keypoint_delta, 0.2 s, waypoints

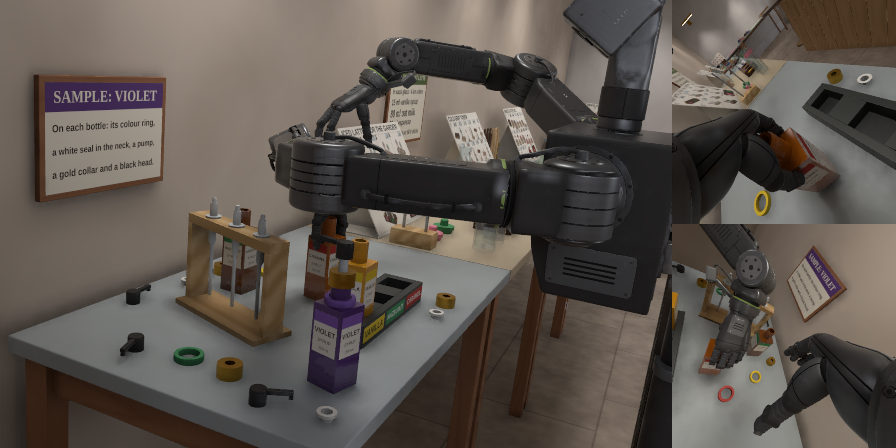R 36 166 1345, 0 100 0, -93 0 -36, 81, tips 13 -10 103, 18 89 104, 3 90 105, -11 90 102, -24 88 86. L 15 336 1224, 1 100 -1, -63 0 -78, 45, tips 13 -11 105, 18 -68 105, 3 -69 105, -11 -69 102, -23 -65 92. Base. Camera 1249, 2 24 97, 100 -9 0

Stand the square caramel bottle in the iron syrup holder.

R500500500501499500501499500t500500500i500500500m500500500r500500500l500500500 L516470500510500512489499491t501477495i500514498m500509499r500504499l500501500 B500500500
